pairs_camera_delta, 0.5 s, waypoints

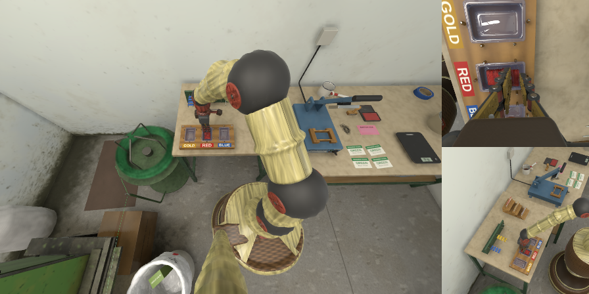R -87 -116 896, -1 37 93, -2 -93 37, 16. Base. Camera 1608, 0 -44 -90

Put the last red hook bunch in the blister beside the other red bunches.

position x=+0 y=+5 z=+3 rotation rx=+0.1 ry=+0.0 rz=+0.0 grip=+15 | base forward=+1 left=+0 turn_left=+0.0
